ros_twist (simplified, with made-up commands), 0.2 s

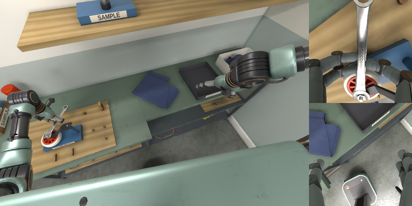R 419 -339 1127, 39 -12 -91, -43 -90 -7, 126, tips 0 -75 146, 12 74 147, -12 74 147. L 507 490 910, 4 8 -100, -39 -92 -9, 11, tips 0 15 130, 12 -13 131, -12 -12 131. Base. Camera 122 -11 1574, 52 -9 -85, -17 -99 0

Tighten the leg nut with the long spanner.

right_twist: {linear: {x: 0.000, y: 0.000, z: 0.000}, angular: {x: 0.00, y: 0.00, z: 0.00}}
right_gripper: {position: 0.126}
right_thumb: {thumb_x: 0.000, thumb_y: 0.000, thumb_z: 0.000}
right_index: {index_x: 0.000, index_y: 0.000, index_z: 0.000}
right_middle: {middle_x: 0.000, middle_y: 0.000, middle_z: 0.000}
left_twist: {linear: {x: 0.002, y: 0.012, z: 0.000}, angular: {x: 0.00, y: 0.00, z: 0.09}}
left_gripper: {position: 0.000}
left_thumb: {thumb_x: 0.000, thumb_y: 0.000, thumb_z: 0.000}
left_index: {index_x: 0.000, index_y: 0.000, index_z: 0.000}
left_middle: {middle_x: 0.000, middle_y: 0.000, middle_z: 0.000}
cmd_vel: {linear: {x: 0.000, y: 0.000}, angular: {z: 0.00}}
